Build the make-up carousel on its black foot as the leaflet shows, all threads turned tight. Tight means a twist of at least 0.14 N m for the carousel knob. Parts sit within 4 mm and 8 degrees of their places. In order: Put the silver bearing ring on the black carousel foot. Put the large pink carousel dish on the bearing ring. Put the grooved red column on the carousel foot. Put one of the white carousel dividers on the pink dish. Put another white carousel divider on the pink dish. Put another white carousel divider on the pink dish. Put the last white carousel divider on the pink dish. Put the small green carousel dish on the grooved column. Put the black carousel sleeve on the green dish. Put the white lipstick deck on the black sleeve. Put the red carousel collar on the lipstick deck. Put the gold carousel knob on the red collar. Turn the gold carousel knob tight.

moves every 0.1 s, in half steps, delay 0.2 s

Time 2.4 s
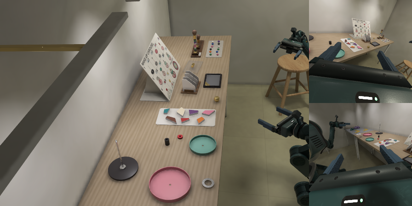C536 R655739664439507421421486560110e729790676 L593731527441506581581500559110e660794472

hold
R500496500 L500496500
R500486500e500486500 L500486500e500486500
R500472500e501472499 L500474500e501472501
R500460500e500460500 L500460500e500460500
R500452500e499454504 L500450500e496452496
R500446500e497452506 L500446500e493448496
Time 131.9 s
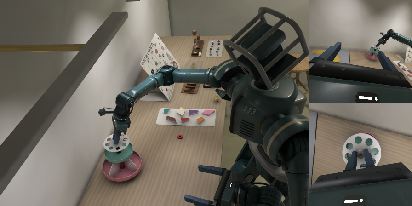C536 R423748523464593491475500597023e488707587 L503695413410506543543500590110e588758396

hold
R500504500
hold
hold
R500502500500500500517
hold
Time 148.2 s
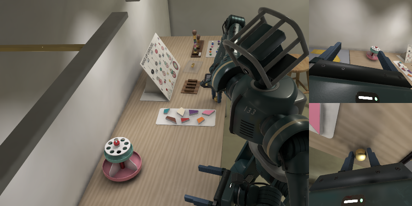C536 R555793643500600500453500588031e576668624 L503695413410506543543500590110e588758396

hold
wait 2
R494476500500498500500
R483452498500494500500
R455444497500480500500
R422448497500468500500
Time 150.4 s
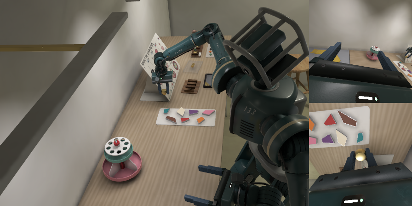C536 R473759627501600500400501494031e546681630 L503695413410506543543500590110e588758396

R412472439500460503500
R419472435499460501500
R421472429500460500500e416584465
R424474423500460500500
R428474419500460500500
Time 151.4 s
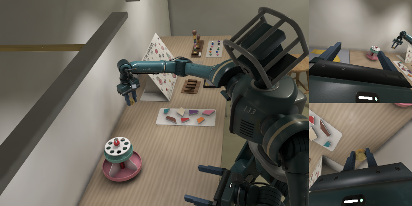C536 R435746590501600500429501430031e504713609 L503695413410506543543500590110e588758397

R459480402500460500500e450470442
R462480399500460500500e453470436
R466482397499460501500
R470484395499460501500
R473486395499460501500
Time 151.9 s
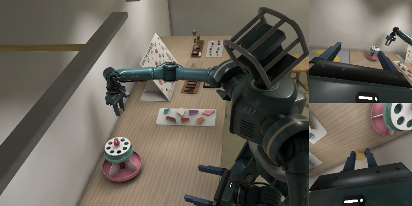C536 R424740563500600500459500409031e490707591 L503695413410506543543500590110e588758396

R474486391500458500500
R479490392500460500500
R482494392500460500500
R482500400499462501500
R486506417499468501500
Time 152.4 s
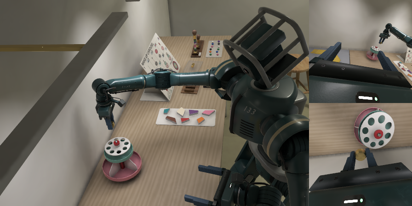C536 R417737532501600500499500400031e482702568 L503695413410506543543500590110e588758396

R490510440499476501500
R496508469500488500500
R498502490500496500500
hold
R500500500
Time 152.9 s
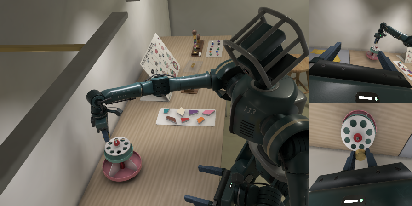C536 R415739521500600500514500401031e481699555 L503695413410506543543500590110e588758396

R504500501
R519504503
R534506507
R543506509
R540506509
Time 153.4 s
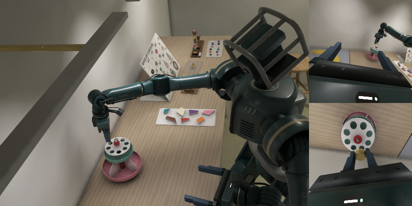C536 R420740522500600500514500401031e481702561 L503695413410506543543500590110e588758396

R526508504e504506531
R509512502
R500512500
R499516499
R499516499
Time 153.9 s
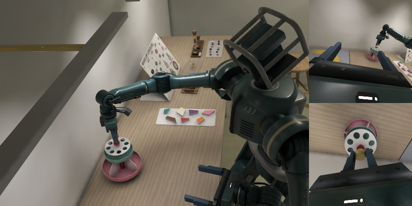C536 R425742523500600500514500401031e482705568 L503695413410506543543500590110e588758396

R500512500
R500508500
hold
hold
hold
R500502500500550500505
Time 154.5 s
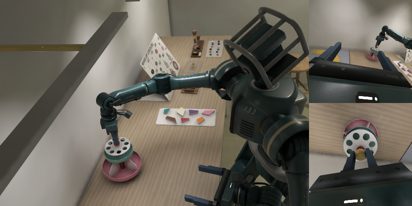C536 R425744523500600500514500401031e482706568 L504695413410506543543500590110e588758396

R500504500500598500500
R499504499501620501500
R499504499503622500500
R499504499501624499500
R499504499501622499500
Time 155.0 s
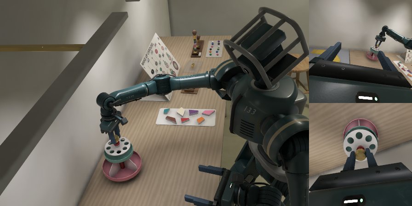C536 R424744523500600500431500427031e482707568 L504695413410506543543500590110e588758396

R499504499501622499500e501516490
R499504499501622499500
R499504499501624499500
R497504500503622500500
R497502500503622500500e500496500
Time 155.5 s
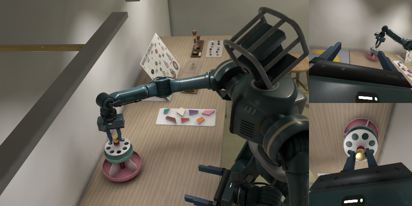C536 R424744523500600500405500530031e482710566 L504695413410506543543500590110e588758396

R497504500501622499500
R497504500500624500500
R499504501501622501500
R499502501503624500500e501500501
R499502501503622500500
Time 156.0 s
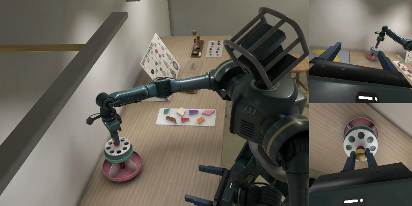C536 R424745523500600500484500599031e482710566 L504695413410506543543500590110e588758396

R499502501503622500500
R499502501503622500500e501500501
R499502501501622499500
R501502501501622499500
R501502501503624500500e500496506
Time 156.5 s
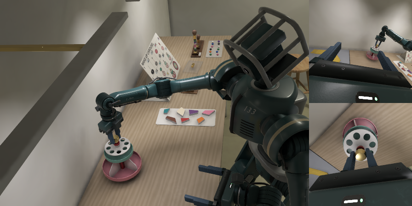C536 R424745523500600500581500558031e482710566 L504695413410506543543500590110e588758397

R500502500503614500500
R500502500501572499500
R500502500500528500500
hold
hold
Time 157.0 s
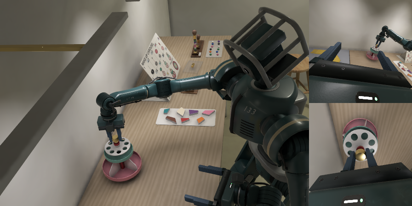C536 R424745523500600500600500497031e482710566 L504695413410506543543500590110e588758396

R500502500500500500510
hold
hold
hold
R500500500500492500500
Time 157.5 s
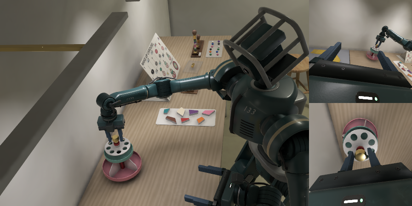C536 R424745523500600500600500496041e482710567 L503695413410506543543500590110e588758396

R499500501500452500500
R497500500500408500500
R499500499499386499500
R499498499497384500500
R499498499497382500500
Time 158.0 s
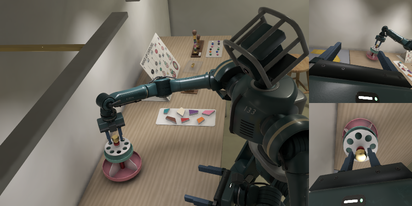C536 R424745523500600500582500558041e482709567 L503695413410506543543500590110e588758396

R500500500499382501500
R501500499499382501500
R499500499499380501500
R500500497500382500500
R500500497500380500500
